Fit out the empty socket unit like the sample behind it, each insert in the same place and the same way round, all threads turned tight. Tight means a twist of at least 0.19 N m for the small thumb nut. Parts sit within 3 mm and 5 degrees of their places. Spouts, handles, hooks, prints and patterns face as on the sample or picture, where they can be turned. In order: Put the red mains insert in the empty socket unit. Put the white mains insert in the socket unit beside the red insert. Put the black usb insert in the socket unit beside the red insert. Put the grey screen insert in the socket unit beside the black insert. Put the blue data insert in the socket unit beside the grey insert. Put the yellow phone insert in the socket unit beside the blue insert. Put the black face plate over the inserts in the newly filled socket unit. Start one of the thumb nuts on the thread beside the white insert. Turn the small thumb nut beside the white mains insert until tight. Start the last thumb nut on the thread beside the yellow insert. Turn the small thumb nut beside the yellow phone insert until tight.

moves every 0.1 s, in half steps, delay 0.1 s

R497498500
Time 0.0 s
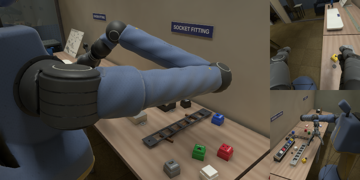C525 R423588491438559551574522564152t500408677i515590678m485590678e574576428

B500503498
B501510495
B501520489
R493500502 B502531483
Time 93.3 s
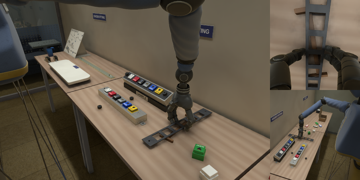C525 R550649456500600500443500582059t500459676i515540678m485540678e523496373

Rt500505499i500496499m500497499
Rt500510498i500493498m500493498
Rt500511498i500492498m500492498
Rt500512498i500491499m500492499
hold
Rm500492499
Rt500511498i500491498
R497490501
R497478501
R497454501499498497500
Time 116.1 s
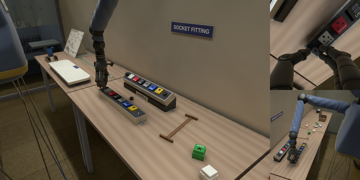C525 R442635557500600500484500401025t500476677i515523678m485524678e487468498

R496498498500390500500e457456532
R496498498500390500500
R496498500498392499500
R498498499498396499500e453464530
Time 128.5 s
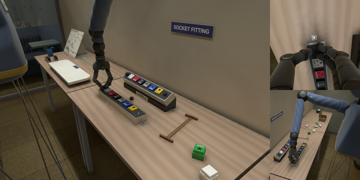C525 R441637556500600500594500533014t500481676i515518678m485517678e480461503

R500498500500602500500t500519492i500483494m500488495
R498498499500610500500t500521491i500482493m500487495
R498498499501610498500
R499498497500608500500
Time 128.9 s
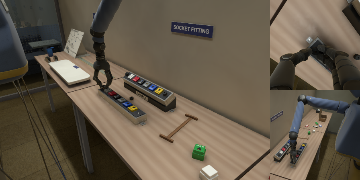C525 R441637556499600500594501465013t500480677i515517678m485515677e491475494

R501498498500606500500
R500498496498604499500
R500498496498604499500e515550480
R500500496500604500500
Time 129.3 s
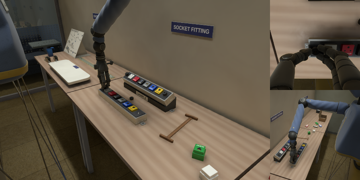C525 R441636557500600500543500410013t500480677i515517678m485515677e497486487

R500500496500606500500
R500498496500606500500e510548480
R500500496498604499500
R499500493498602499500
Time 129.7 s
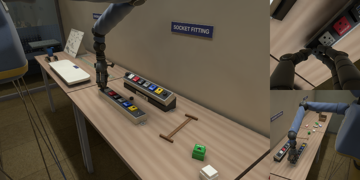C525 R442637557500600501469500405013t500480677i515516678m485514677e500496482

R499498493498596499500e508538482
R499500493500592500500e505520489
R499500493500594500500
R499498493498598499500
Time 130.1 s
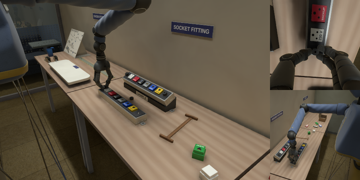C525 R442637557500600501414500448013t500480677i515516678m485515677e501503479

R499500493498602499500e502542484
R496500494500604500500
R496500494500604500500
R496500494500602500500e500540485
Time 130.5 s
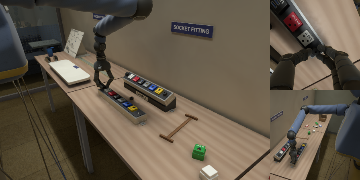C525 R442637557500600501402500519013t500480677i515517678m485515677e502511475

R496500494498600499500
R496500494498600499500
R495500496500600500500
R495500496500600500500e496534490
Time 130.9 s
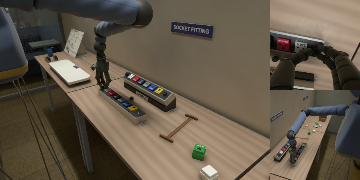C525 R442637556500600500440500580013t500481676i515518678m485516677e502519472

R495500496500600500500
R494500498500600500500
R496500498498600499500e494528493
R496500498498598499500e494518498
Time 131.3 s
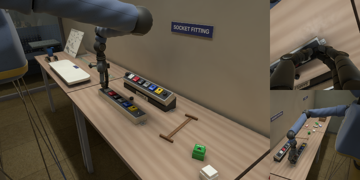C525 R442637556500600501508499600013t500482676i515519679m485516678e502526469

R496500498499588497500e501484509
R498500499501572498500e506454518
R498500499500542500500e507454516
hold
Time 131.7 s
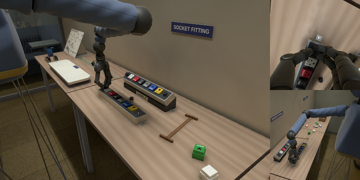C525 R441637556500600500565499576013t500482676i515518678m485516677e501523471

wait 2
Rt500510496i500490497m500493498
Rt500501500i500499500m500500501
Rt500499500i500501500m500501500
Rt500498500i500503500m500503500
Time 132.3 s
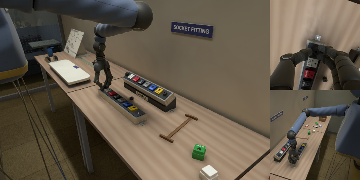C525 R441637556500600501570500571016t500480677i515520679m485517678e502520471

Rt500497499i500504499m500504499
Rt500496500i500504500m500505500
Ri500503499m500504500
R497496501
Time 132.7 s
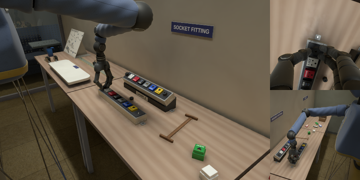C525 R442637555500600500570500571024t500476677i515524679m485521678e502521471

R497494501500486500500i500500499e502470512
R496488500500458500500i500499500m500501500e502444522
R497484501500430500500e502440520
R498488499500412500500e499456517
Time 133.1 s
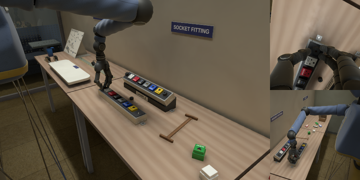C525 R441636556500600500555500584026t500475677i515524678m485523678e502514474

R500494500500400500500e502458512
R499496502500396500500
R499496502500398500500
R497498501498404499500
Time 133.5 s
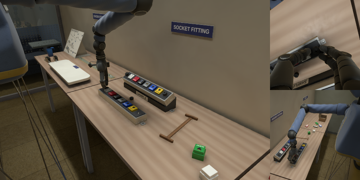C525 R442635556500600500486500599026t500475677i515524678m485523678e502505477

R497498501498408499500e496484509
R497498501500408500500
R499498502500404500500e494466515
R499496502500398500500
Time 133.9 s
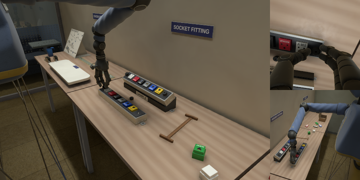C525 R442635556500600500426500567026t500475677i515524678m485523678e501500479

R497496503500396500500
R496498500500396500500e486458524
R499496502500396500500
R497496501498396499500e482454527
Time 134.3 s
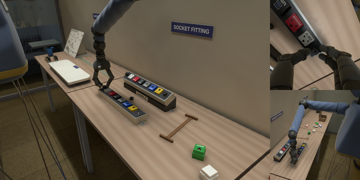C525 R442635556500600500400500498026t500475677i515524678m485523678e499490484

R496498500498396499500
R495498502500396500500e479454526
R497498503500396500500
R497496501500394500500e473450528
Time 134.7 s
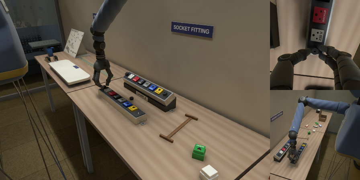C525 R442635556500600500429500430026t500475677i515524678m485523678e495480490

R496496500500392500500
R496498500500390500500
R496500500500390500500e463456532
R497496501500392500500
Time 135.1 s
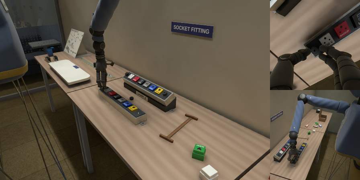C525 R441635556500600500500500400026t500475677i515524678m485523678e489470496

R496496500500392500500
R496498500500392500500e457458532
R496496498500390500500
R496496498498390499500
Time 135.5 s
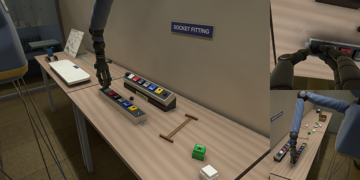C525 R441635556500600500578500438026t500475677i515524678m485523678e477457505

R496498498500392500500
R498500499500396500500e470484520
R499504497500402500500e493500506
R500506500500412500500e518524492
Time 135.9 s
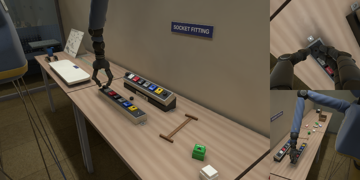C525 R441635556500600500600500500026t500475677i515524678m485523678e470452509

R501508498500426500500e539540479
R499506497500456500500e534534481
R498502499500484500500
R496498500
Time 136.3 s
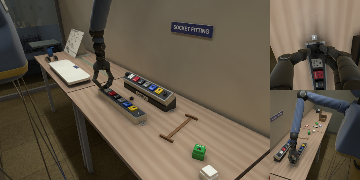C525 R442637555500600500590500543026t500475677i515524678m485523678e475457506

hold
hold
hold
Rt500505500i500495500m500496500
hold
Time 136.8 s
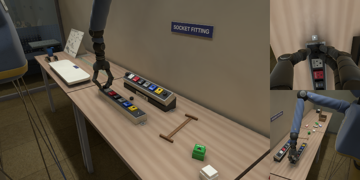C525 R441637556500600500591500542026t500475677i515524678m485523678e475457506

Rt500506500i500495500m500496500
Rt500501500i500501500m500496500
Ri500501500m500496501
Rt500502499i500498499m500501500
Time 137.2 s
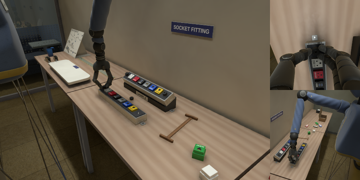C525 R441637556500600500591500542019t500479677i515522678m485519678e475457506

Rt500510497i500492498m500495498
Rt500516494i500488496m500490496
R497498501500512500500t500517493i500488496m500489496e524520484
R497498501500538500500i500488496e561558458
R500498500500566500500t500516493i500487495m500488495e577586443
R500498500500592500500t500518492i500485495m500487495
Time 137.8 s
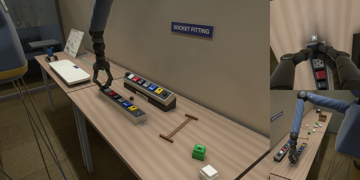C525 R441637556500600500595500531015t500482676i515520678m485518678e481462502

R500498500501604498500t500521491i500483494m500485494
R500498500501608498500
R500498500500610500500m500487495
R501498498500608500500
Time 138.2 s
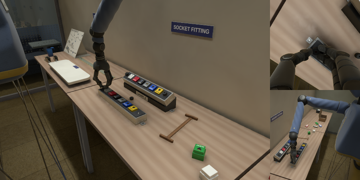C525 R441637556500600500593500462013t500481676i515519678m485516677e491476494

R501498498500606500500
R501498498498604499500e519546475
R502498496498604499500
R500498496498604499500
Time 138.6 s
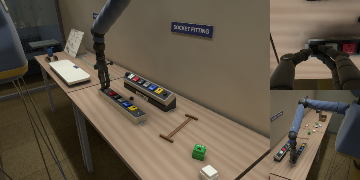C525 R441637557499600500540501408013t500481677i515518678m485515677e497487487

R500498494500606500500
R500498494500606500500e511548479
R500498494498604499500
R499498493498600499500
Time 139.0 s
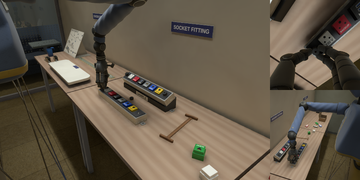C525 R442637557499600501465500406013t500481677i515518678m485515677e500497482

R499498493498594499500e506532485
R499498493500592500500e504518491
R499498493500594500500
R497498492498600499500
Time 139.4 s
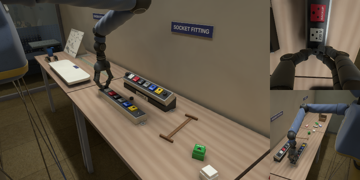C525 R442637557500600501413500451013t500481677i515518678m485515677e501503479

R497500492498602499500e502542484
R497500492500604500500
R495500491500604500500
R495498491498602499500e500540485
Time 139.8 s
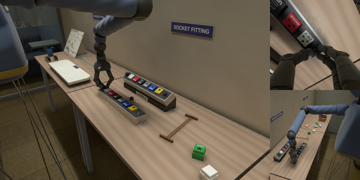C525 R442637557500600501403500523013t500481677i515518678m485516677e502511475

R494500493498600499500e498534488
R493500495500598500500e496536490
R493500495500598500500e497536486
R493500495500600500500e496536488
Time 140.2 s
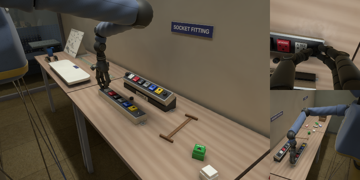C525 R442637556500600500443500582013t500482677i515519678m485516677e502519472

R493500497500600500500e496534488
R494500498500600500500
R494500498498600499500
R496498500498596499500e494518498
